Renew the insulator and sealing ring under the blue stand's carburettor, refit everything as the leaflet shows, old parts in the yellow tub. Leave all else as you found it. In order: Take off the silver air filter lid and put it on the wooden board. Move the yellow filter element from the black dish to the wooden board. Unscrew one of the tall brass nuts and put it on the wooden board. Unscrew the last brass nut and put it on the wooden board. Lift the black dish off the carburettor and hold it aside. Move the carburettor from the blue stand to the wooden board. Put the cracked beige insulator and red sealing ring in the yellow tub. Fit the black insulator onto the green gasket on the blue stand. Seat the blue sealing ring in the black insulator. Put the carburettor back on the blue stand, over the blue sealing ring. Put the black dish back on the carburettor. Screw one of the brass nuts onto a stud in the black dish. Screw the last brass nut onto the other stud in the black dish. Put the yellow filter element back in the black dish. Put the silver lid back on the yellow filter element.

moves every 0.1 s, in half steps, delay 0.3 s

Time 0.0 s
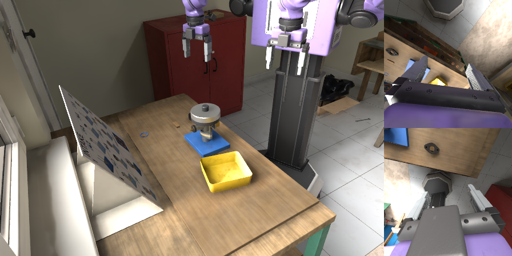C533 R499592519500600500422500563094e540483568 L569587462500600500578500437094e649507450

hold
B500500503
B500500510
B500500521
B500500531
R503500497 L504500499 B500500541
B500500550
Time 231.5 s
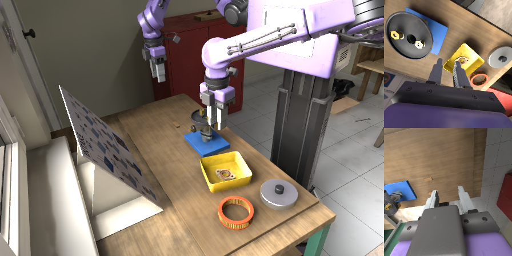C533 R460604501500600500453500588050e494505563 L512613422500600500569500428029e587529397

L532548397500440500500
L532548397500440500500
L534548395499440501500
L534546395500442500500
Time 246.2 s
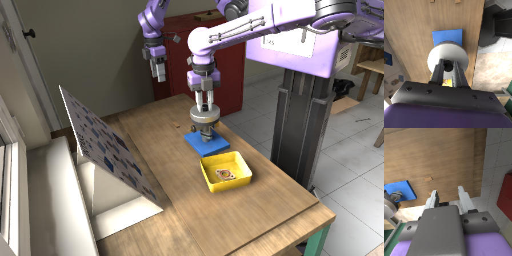C533 R460604501500600500453500588050e494504563 L503611447500600500597500523023e573529411

hold
L500514500
L500508500
L500500500
L500496500
L500494500
hold
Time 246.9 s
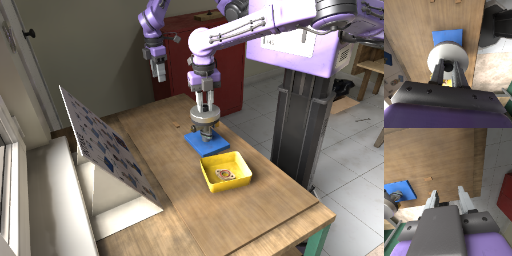C533 R460604501500600500453500588050e494505563 L503611447499600500597501523023e573529411

hold
hold
hold
L500498500
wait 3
L500500500
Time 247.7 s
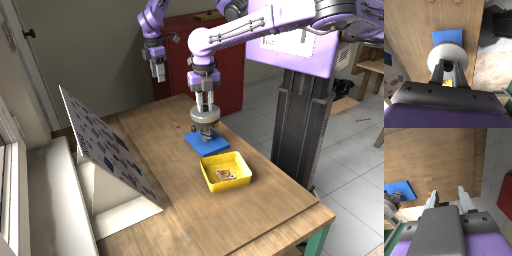C533 R460604501500600500453500588050e494504563 L503611447500600500597500523023e573529411

hold
hold
hold
L500500500500500500517
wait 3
L501494499
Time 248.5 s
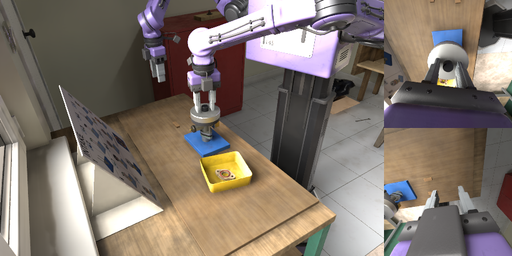C533 R460604501500600500453500588050e494504563 L503611447500600500597500523040e573529411

L500476500
L501454499
L507436496
L518428490500500500520
L541440479
L565456466
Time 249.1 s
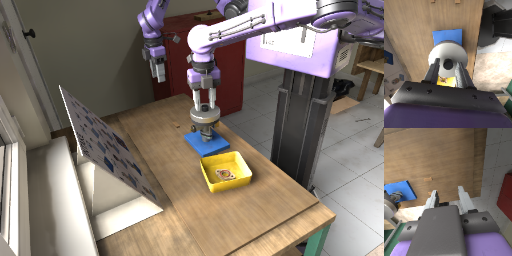C533 R460604501500600500453500588050e494504563 L502608447500600500597500523040e574527411

L590472449
L607482437
L617488433
L613490437
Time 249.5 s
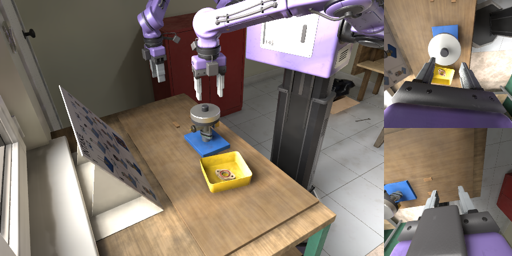C533 R460604501500600500453500588050e494504563 L508598444499600500597501523060e581521407

L596492449
L571494463
L541496479
hold
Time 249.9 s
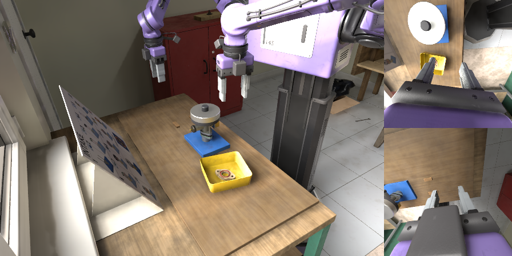C533 R460604501500600500453500588050e494505563 L526595433499600500597501523060e599517396

hold
hold
hold
hold
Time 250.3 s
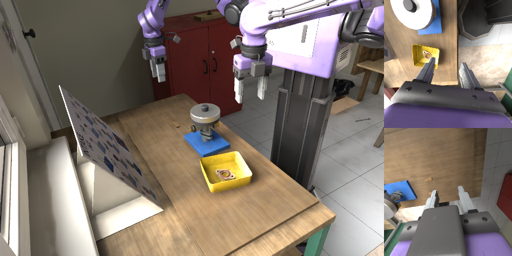C533 R460604501500600500453500588050e494504563 L536594429499600500597501523060e608516392

hold
hold
hold
hold
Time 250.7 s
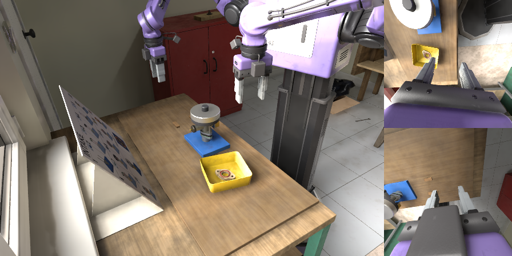C533 R460604501500600500453500588050e494504563 L536594428500600500597500523060e608516392

hold
hold
hold
hold
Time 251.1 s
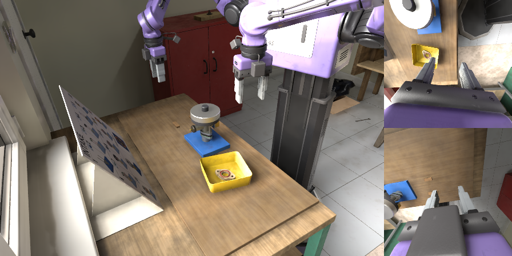C533 R460604501500600500453500588050e494504563 L536594428500600500597500523060e608516392

done
